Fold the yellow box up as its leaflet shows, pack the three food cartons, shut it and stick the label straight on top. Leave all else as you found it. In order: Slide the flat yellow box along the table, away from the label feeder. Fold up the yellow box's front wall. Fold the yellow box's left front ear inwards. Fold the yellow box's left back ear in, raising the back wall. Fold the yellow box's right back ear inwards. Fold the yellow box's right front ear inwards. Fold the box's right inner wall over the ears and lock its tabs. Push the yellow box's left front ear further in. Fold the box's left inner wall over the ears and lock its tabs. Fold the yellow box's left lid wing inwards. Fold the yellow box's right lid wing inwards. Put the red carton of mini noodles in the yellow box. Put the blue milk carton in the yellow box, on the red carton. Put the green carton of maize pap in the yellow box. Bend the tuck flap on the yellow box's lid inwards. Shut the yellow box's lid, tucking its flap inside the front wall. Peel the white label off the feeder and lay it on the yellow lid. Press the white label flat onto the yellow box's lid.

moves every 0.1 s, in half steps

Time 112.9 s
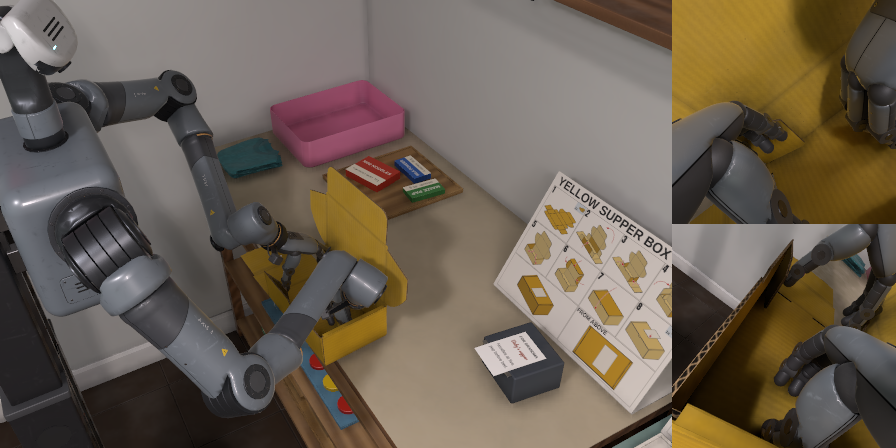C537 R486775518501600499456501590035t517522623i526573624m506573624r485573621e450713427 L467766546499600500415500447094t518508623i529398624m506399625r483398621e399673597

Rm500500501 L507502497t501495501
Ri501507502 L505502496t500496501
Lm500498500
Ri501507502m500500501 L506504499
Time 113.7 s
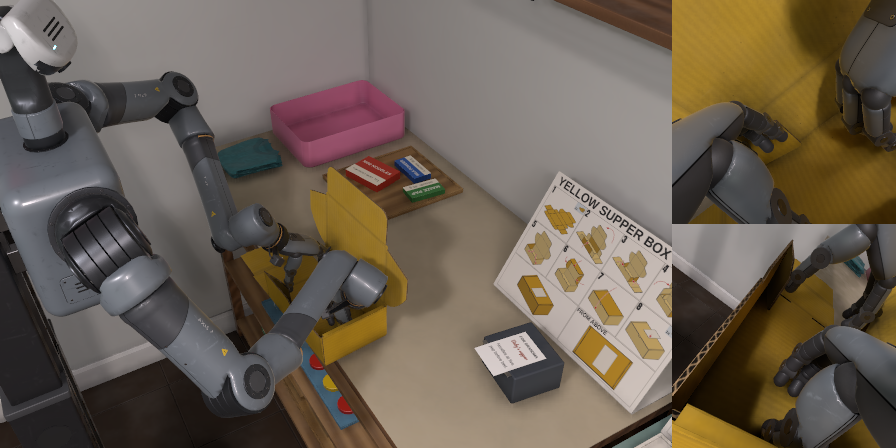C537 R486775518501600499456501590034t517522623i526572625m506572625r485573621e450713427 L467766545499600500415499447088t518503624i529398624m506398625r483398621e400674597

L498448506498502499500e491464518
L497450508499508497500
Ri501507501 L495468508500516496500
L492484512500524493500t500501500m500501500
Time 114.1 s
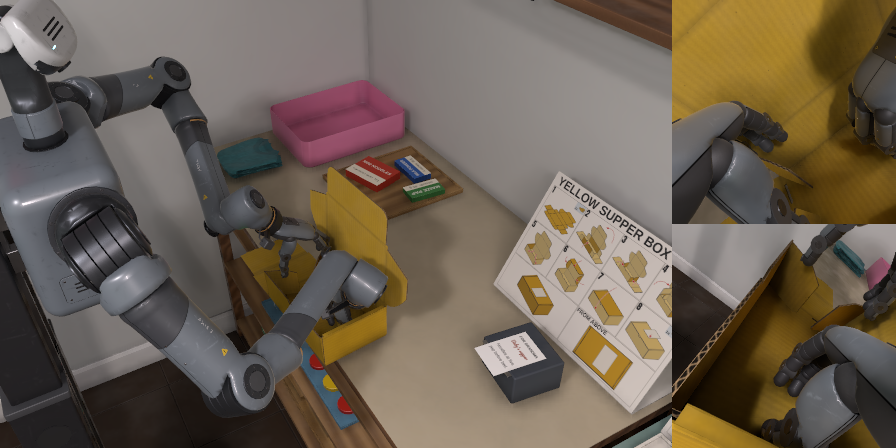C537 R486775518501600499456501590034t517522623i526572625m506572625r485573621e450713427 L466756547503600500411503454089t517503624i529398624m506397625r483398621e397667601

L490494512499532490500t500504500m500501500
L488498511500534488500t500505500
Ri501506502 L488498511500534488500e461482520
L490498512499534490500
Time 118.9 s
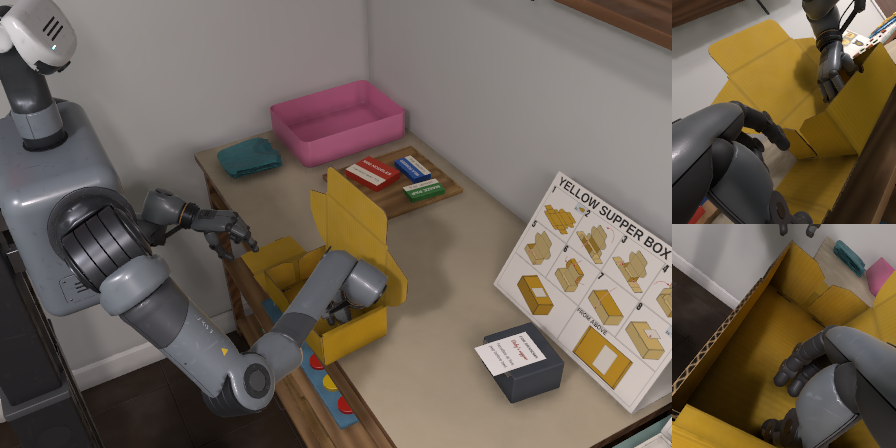C537 R486775518501600499456501590034t517522623i526572624m506572624r485573621e450713427 L428763569554584491418555515040t517492618i527414621m506456575r487460567e307702560

L490516505499482494500t500490491i499510492
L491516504497480493500t500488499i499512498m500500498r500500498
L491516504498480492500t500499497i500501496m500500499r500500499
L491516504500480493500t500498499i500502498
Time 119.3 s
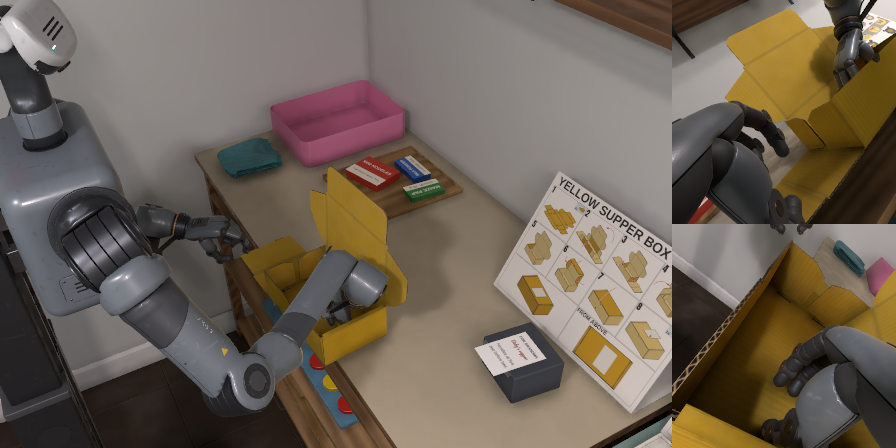C537 R486775518500600499456501590034t517522623i526572625m506572625r485573621e450713427 L426766570560580498420560502026t517482611i526424613m506456574r487460566e306706544

L493520507499482494500t501489496i499511495m500500498r500499498
L504542524499490497500t500502498i500499497m500500501r500500501
Ri501508501m500501500 L515564540t500497499i500503498m500500499r500500499
L519568545t500508499i501492499m500500502r500500502
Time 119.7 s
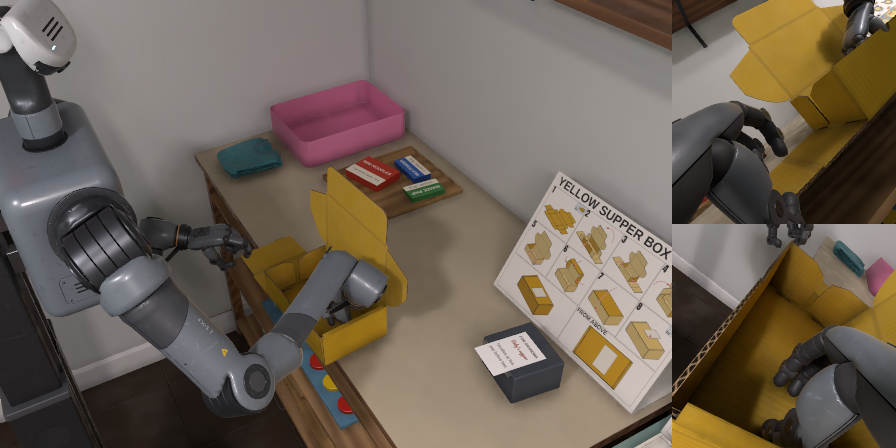C537 R486775518500600499456501590034t517522623i526572625m506573625r485573621e450713427 L426776575562579502421562497021t517479609i526427610m506456574r487460565e312711537

L519558541t500505499r500500501
R500522496 L527534532
L536512525
L540502523
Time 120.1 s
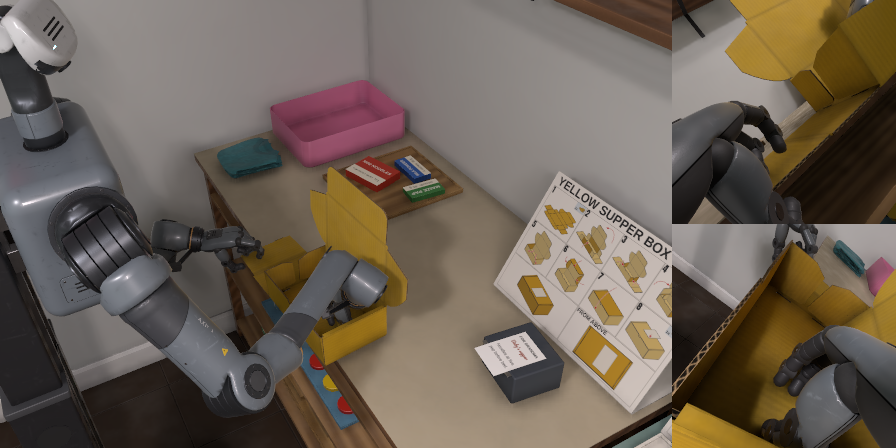C537 R486775518500600499456501590035t517522623i526573625m506573625r485573621e450713427 L432782582562579502421562497029t517484608i527423610m506456575r487460567e320716542

L539494520
L527468513500504507500
L516440501500508512500
Rm500499500 L513428491500510512500
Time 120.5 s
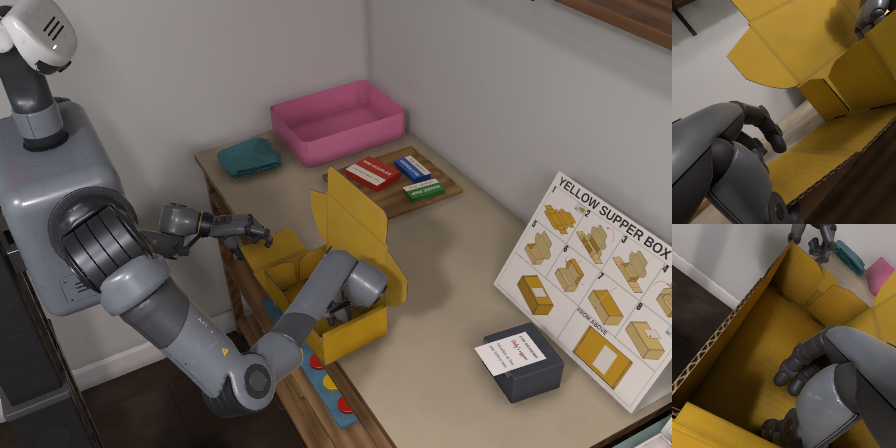C537 R486775518501600499456501590035t517522623i526573625m506573625r485573621e450713427 L437773583557582500418557500029t518485608i527422610m506456575r487460567e319714552

Ri501507501 L514428485500510512500
L518432479501512510500t499500500
L523434472501512510500
L526438467500512507500
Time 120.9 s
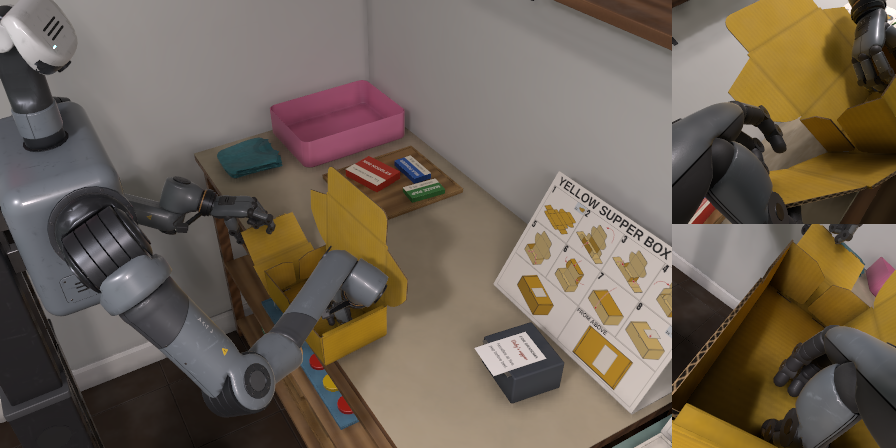C537 R486775518501600499456501590034t517522623i526572625m506572625r485573621e450713427 L440757577550586496414551508030t517485608i527422610m506456575r487460567e314702570

L527444461500512504500
L531448456499512502500
L533452452500512500500
L535460449500510500500t500499499
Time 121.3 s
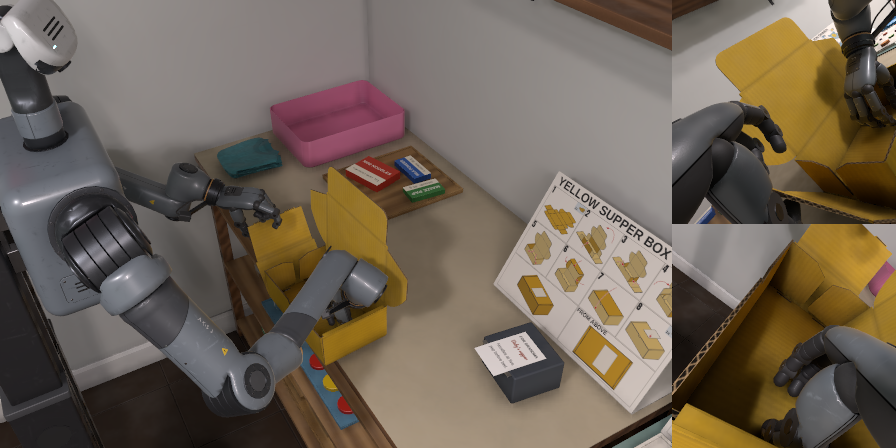C537 R486775518501600499456501590034t517522623i526572625m506572625r485573621e450713427 L446747568549587492414550514030t517485608i527422610m506456575r487460567e319693585

L537468445500510500500
L539476442
L540480440499504502500e560486543
L541486439499504502500e566492537
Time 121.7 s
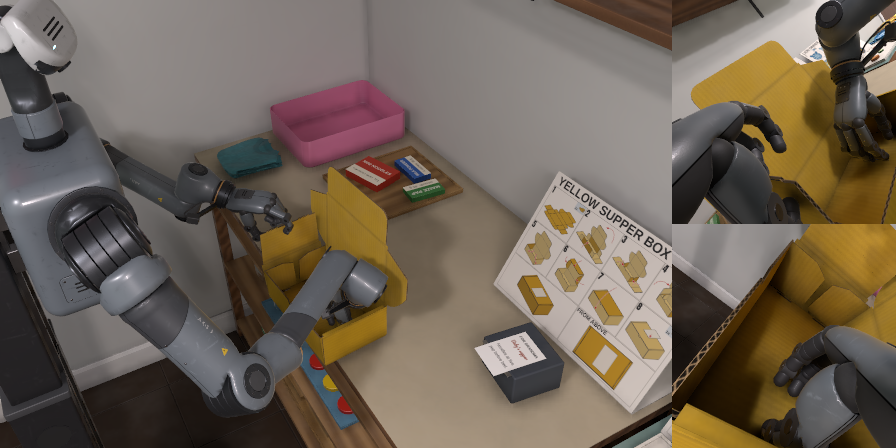C537 R486775518501600499456501590034t517522623i526572625m506572625r485573621e450713427 L455741553548587490415550519029t517484607i527422610m506456575r487460567e330689594

L535494449e555504521
L503504499e500502500
L469512556498498499500t501501500e443496478
L453524581498496499500e419506456
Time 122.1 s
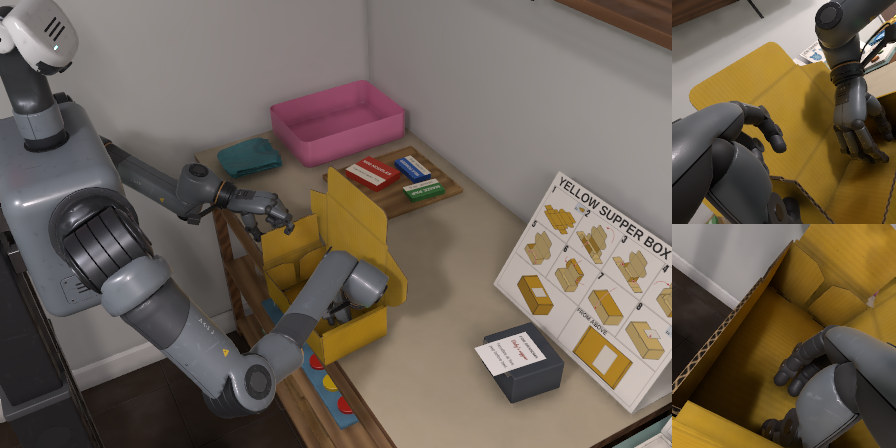C537 R486775518500600499456501590035t517522623i526573625m506573625r485573621e450713427 L453742556549587489415550518029t517484608i527422610m506456575r487460567e331689595

Rm500499500 L453536581500494500500
Ri501506501 L458548577500490500500
L456558569499488502500
R500524496 L441554536501488503500
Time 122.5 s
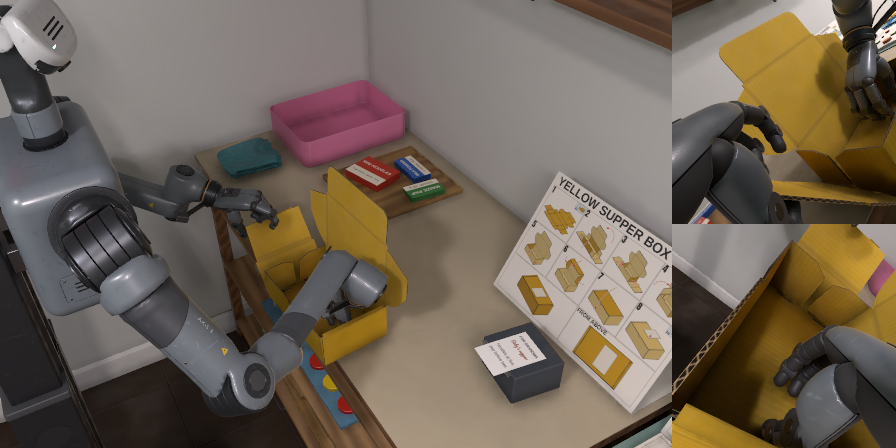C537 R486775518501600499456501590034t517522623i526572625m506572624r485573621e450713427 L442751572549587493414550512029t518485608i527422610m506456575r487460567e317695581

L428540501500490500500
L425530488494494498500
R500522496 L432530492486494496500
R500522496m500500501 L447532502477492495500
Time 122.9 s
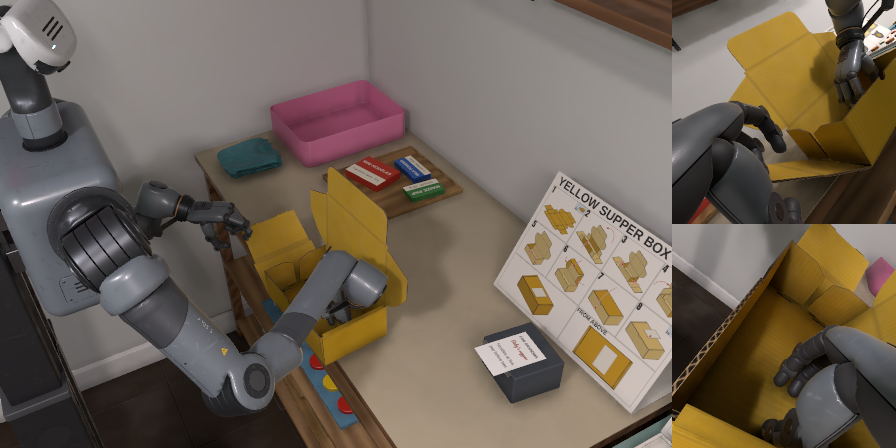C537 R486775518501600499456501590034t517522623i526572624m506572624r485573621e450713427 L426758570552585489415553503029t518485608i527422610m506456575r487460567e304698560

L458534511471492493500
R500524496 L460534515468492491500
Rm500501501 L460534515468490491500
L460534515468490491500
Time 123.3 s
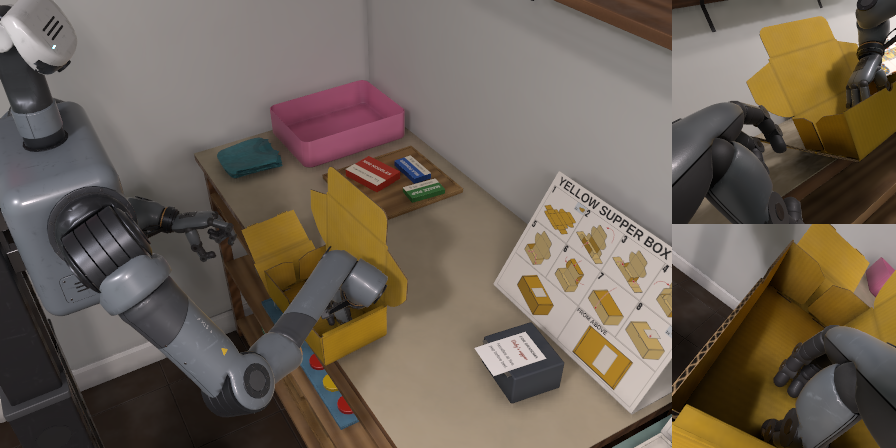C537 R486775519501600499456501590034t517522623i526572624m506572625r485573621e450713427 L416764572559576473419557484029t518485608i527422610m506456575r487460567e302701549

L464532512471492493500
L479520508482496495500
hold
L503502502499500502500
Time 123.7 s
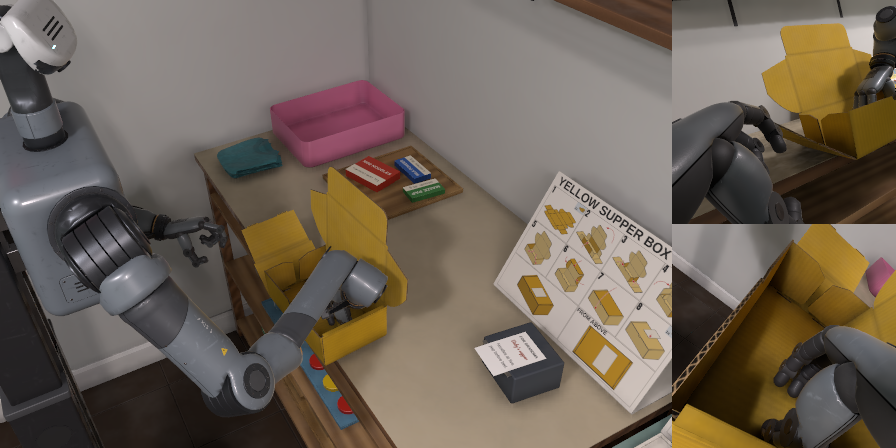C537 R486775518501600499456501590034t517522623i526572624m506572624r485573621e450713427 L412767573563571467422558476029t518485608i527422610m506456575r487460567e303702546

hold
Rm500502501 L504502500
Lt500502504i500497505m500500504r500500501
Lt499508511i501488512m500498520r500501513
Lt499518515i502478514m500477541r500487540
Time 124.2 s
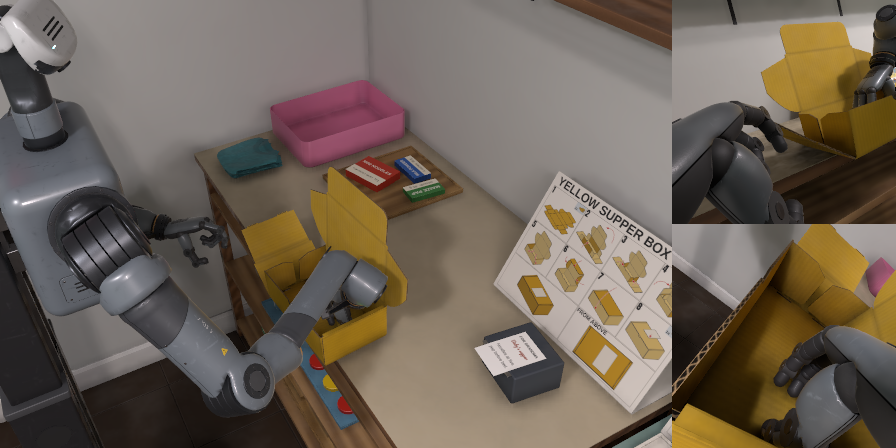C537 R486775518501600499456501590034t517522623i526572624m506572624r485573621e450713427 L412767573562571467422557476031t517486610i527420613m506457578r487460567e303702547

Lt500524510i502477508m500445543r497456552
Lm500447527r495440539
Lm500461508r496451515
Ri501507502m500503501 Lt500504499i500499500m500482500r498472500
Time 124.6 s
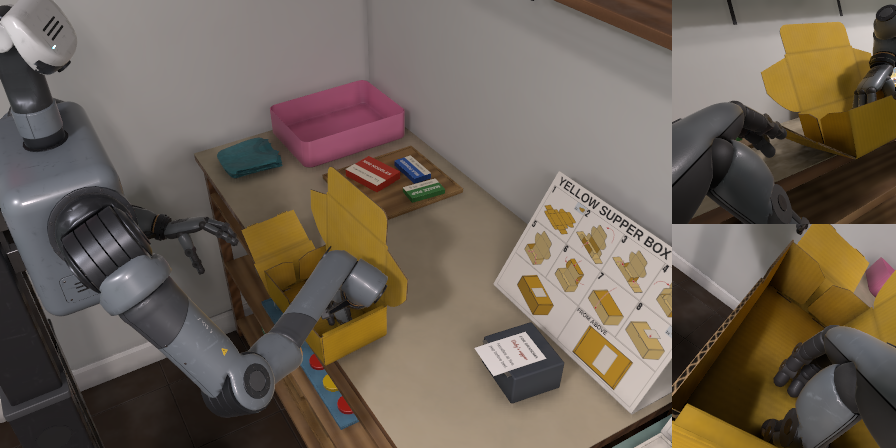C537 R486775518501600499456501590034t517522623i526572624m506572624r485573621e450713427 L412767573562571467422557476094t517510623i529395624m506406625r484412623e303702547

Lr499487498
L507506504t500498500i499506501m500503499r500499498
L522524510501500498500t500492501i499512501m500511499r501509499
R500524496 L543538518t500489502i499511501m500512500r501511500
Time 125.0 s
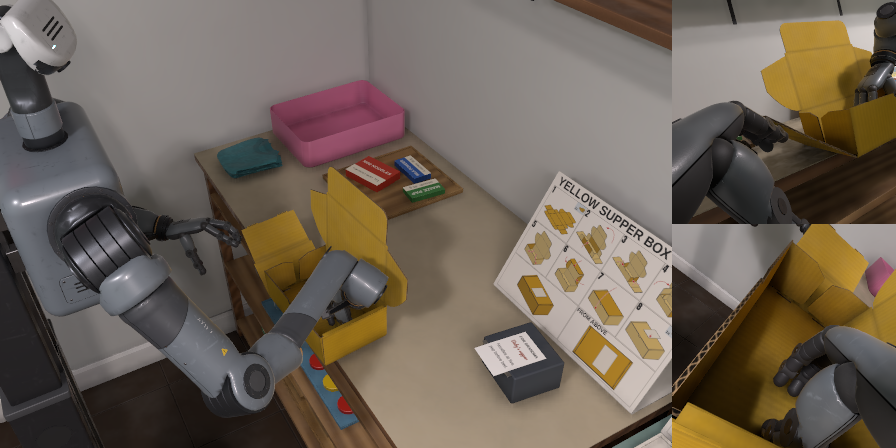C537 R486775518501600499456501590035t517522623i526572625m506573625r485573621e450713427 L414769573563571467422558476092t517509623i528401626m506400624r483399621e305704547

L563522531501500498500t500487501i499508499m500511500r501512500
Rm500501500 L573494535t500494500i500501499m500506500r500505500
L561472508t500496500i500503500m500504500r500504500
L543456477t500498500i500501500r500502500
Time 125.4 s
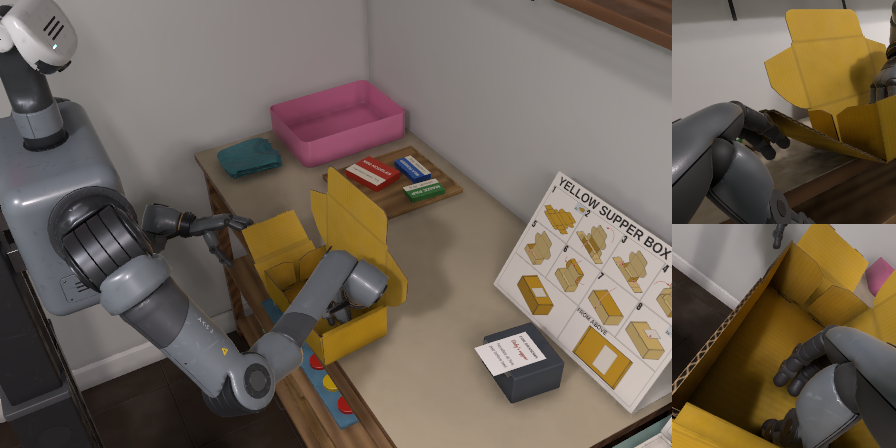C537 R486775518500600499456501590035t517522623i526572625m506573625r485573621e450713427 L427769578563570467423559477073t517498624i528408625m506410624r483409621e313709554

R500522496i501507501 L534452462t500487500i499507500m500504500
L534454458t501478500i499512500m500507500
Rm500499500 L535458456t501476498i499513499m500507499
L532464454498498499500t499508499i500496499m500497500
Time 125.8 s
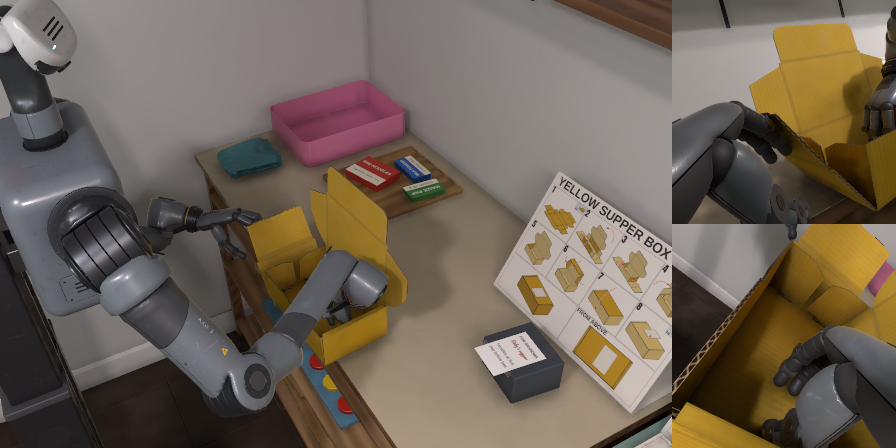C537 R486775518500600499456501590035t517522623i526572625m506573625r485573621e450713427 L434759569563570467423559476044t518479624i527420625m506416624r484411621e311707553

Ri501506500 L532480454491492492500t499517500i501489500
Rm500499500 L533496455483484482500i501487500
Rm500499500 L533502455481480478500t500507500i501492500
L533504455481480478500
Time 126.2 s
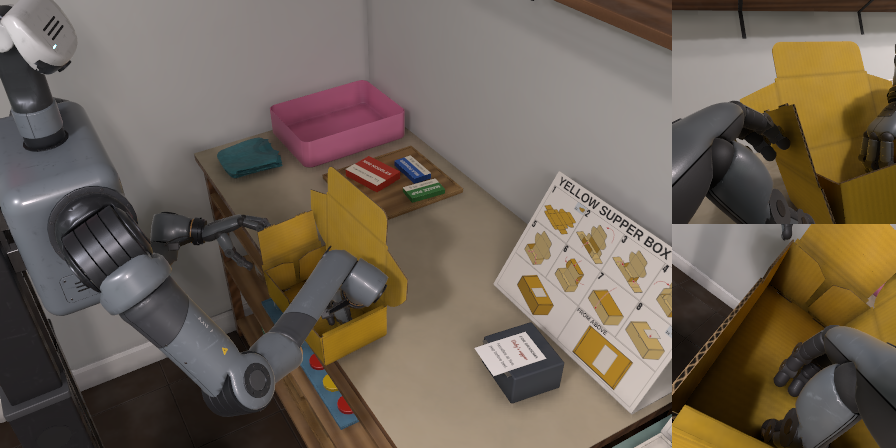C537 R486775519501600499456501590034t517522623i526572624m506573624r485573621e450713427 L441756559574559468433564462068t517495624i528409625m506411624r484411621e315713537

R500522496 L535504456481480478500
L535504456483482482500
Ri501507502m500499501 L532502461499494497500i500501500e519504462
L529498466517508514500i500502500e497502512
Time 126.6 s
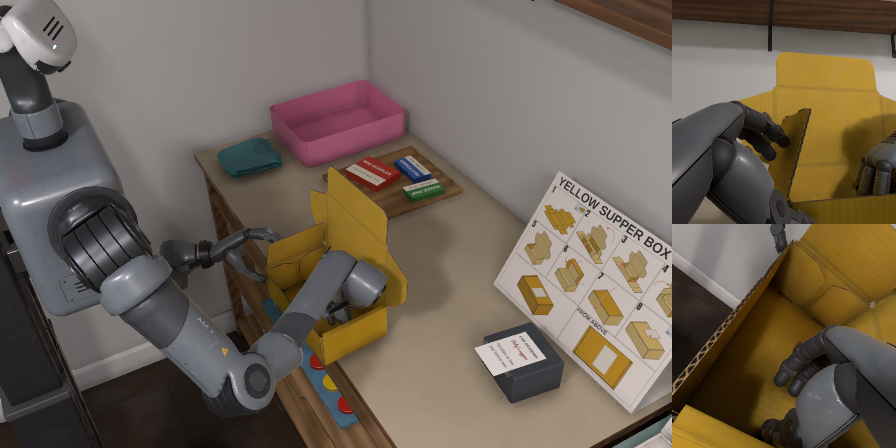C537 R486775519501600499456501590034t517522623i526572624m506573624r485573621e450713427 L448756549583548472445567450070t517495624i528407625m506411624r484411621e323716520

R500524496 L521496478526516519500i500503500e486502544
L516498486528518520500i500503500e482502565
R502524494 L514502490527518522500i500503500e484500580
L515502491524518522500i500503500e490496593
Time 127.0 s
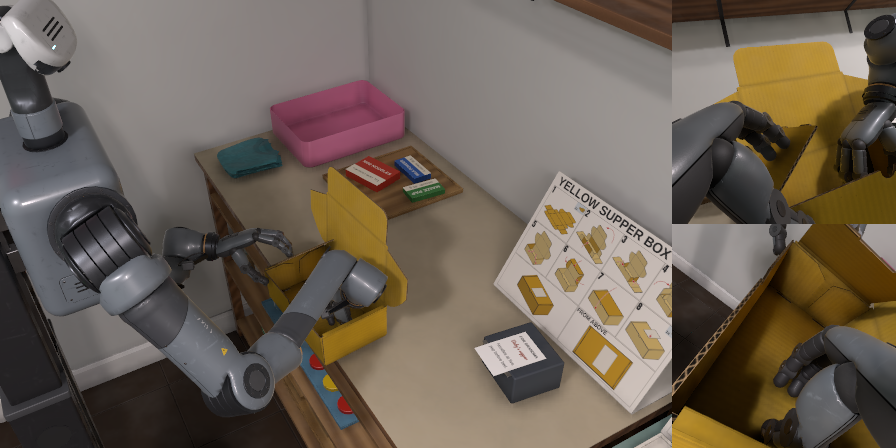C537 R486775519501600499456501590034t517522623i526571624m506572625r485573621e450713427 L451755545571565474430565471069t517495624i528409624m506411624r484411621e320716533

L517504492521514527500i500504500
Ri501508501 L516506494517510532500
L517506496516508534500
L517506496517506532500i500501501
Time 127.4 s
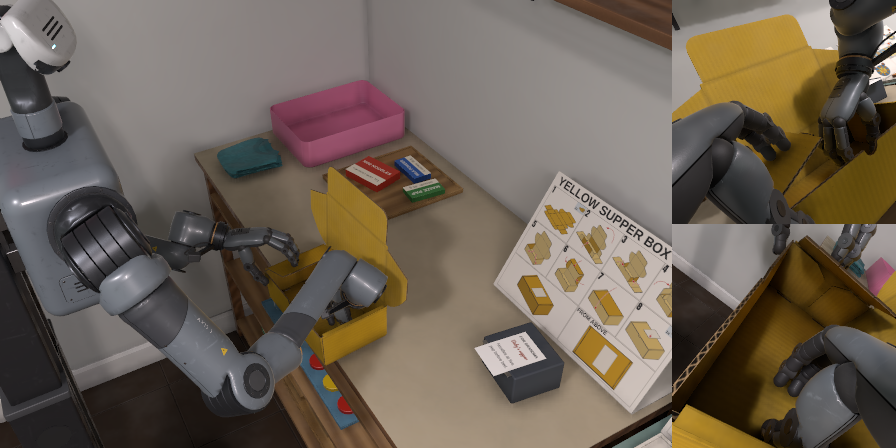C537 R486775519501600499456501590034t517522623i526572624m506572625r485573621e450713427 L453756543553582479415551486068t517496624i527413624m506411624r484411621e322713560

L515508495518504531500
Ri501509502 L515510495520506532500i500499500
L511508498517510532500m500500501
L506504502514516530500
